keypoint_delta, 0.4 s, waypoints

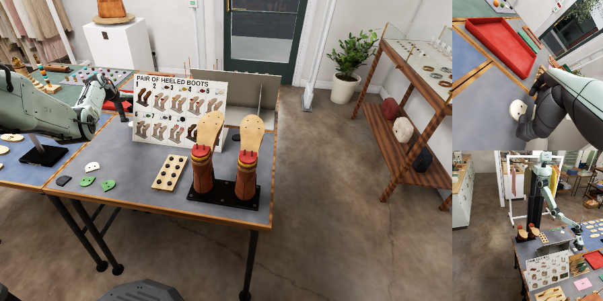R -464 670 1034, 18 98 -4, 22 0 97, 33, tips 21 20 133, 21 92 134, 8 52 90, -13 48 80. Base. Camera 714, 0 65 76, 100 -1 0

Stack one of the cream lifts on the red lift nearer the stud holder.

R499542499499501495501501504m500500500r500500500 B500500500
